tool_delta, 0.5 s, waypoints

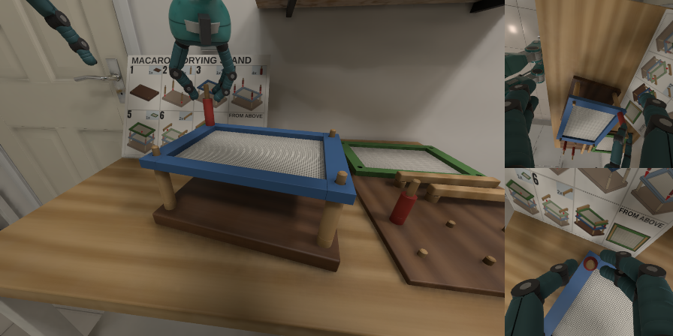R -93 46 398, -14 90 42, 94 0 33, 27, tips 0 -23 146, 12 22 147, -12 21 147. L -281 -14 292, 24 97 -1, 2 0 100, 126, tips 0 75 145, 12 -74 147, -12 -74 147. Base. Head 7 29. Camera 240, 0 48 87, 100 0 0

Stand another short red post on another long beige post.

R517504388496496508499t500500500i500499500m500500500 L500500500500500500500 B500500500 E499499
